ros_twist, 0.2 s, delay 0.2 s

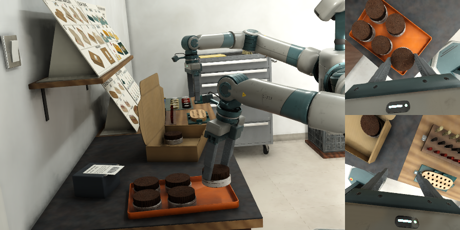R 676 -281 169, -1 0 -100, 42 -91 0, 100. L 482 489 96, 25 -13 -96, -46 -89 0, 78. Base. Camera 332 1547 519, 24 -94 -23, -97 -23 -8

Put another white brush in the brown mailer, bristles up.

right_twist: {linear: {x: 0.001, y: -0.002, z: -0.001}, angular: {x: 0.00, y: 0.00, z: 0.00}}
right_gripper: {position: 0.100}
left_twist: {linear: {x: 0.002, y: -0.237, z: 0.045}, angular: {x: -0.02, y: 0.02, z: -0.07}}
left_gripper: {position: 0.068}
cmd_vel: {linear: {x: 0.000, y: 0.000}, angular: {z: 0.00}}
